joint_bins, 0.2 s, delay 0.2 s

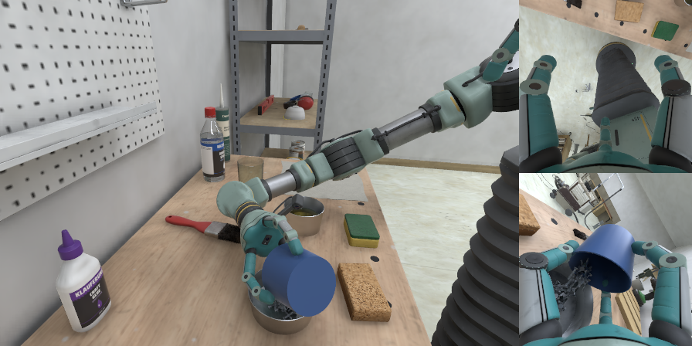R joints 47 36 -35 43 -76 107 108, 585 -238 102, 14 99 -1, 87 -11 48, 83, tips 0 -50 146, 42 25 146, -43 26 146. L joints 124 5 -83 88 -99 124 -45, 380 -55 395, 0 0 -100, 0 -100 0, 142, tips 0 82 147, 71 -41 147, -71 -41 147. Torso joints 415. Camera 808 2 415, -50 -76 -41, -84 55 1

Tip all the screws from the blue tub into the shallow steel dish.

129 126 129 122 131 136 122 123 128 128 128 128 128 128 128 128 128 128 128 128 128 128 128 128 255 128 128 128 128 128 128 128 128 128 128
